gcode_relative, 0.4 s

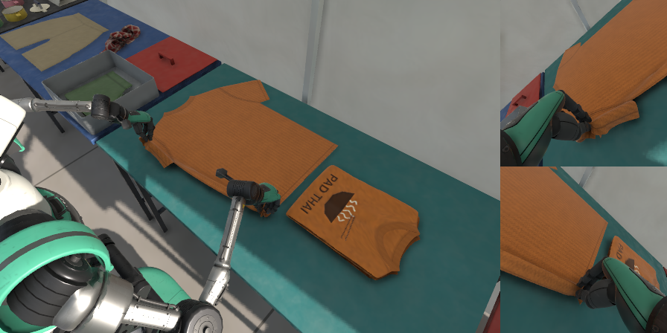R 541 -230 42, -9 -1 -100, 100 1 -9, 0, tips 16 38 125, 21 53 126, 4 52 126, -12 47 122, -28 49 109. L 460 268 99, -5 0 -100, -100 -1 5, 0, tips 15 -41 125, 22 -51 126, 8 -51 125, -12 -47 122, -28 -49 109. Base. Camera 154 -598 902, 44 46 -77, 68 -73 -5

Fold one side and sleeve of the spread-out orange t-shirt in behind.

T1 G91 G1 X11.5 Y0.3 Z10.4 A0.1 B2.1 C0.0 S0.0
T2 G91 G1 X35.6 Y0.6 Z26.5 A0.3 B0.4 C0.0 S0.0
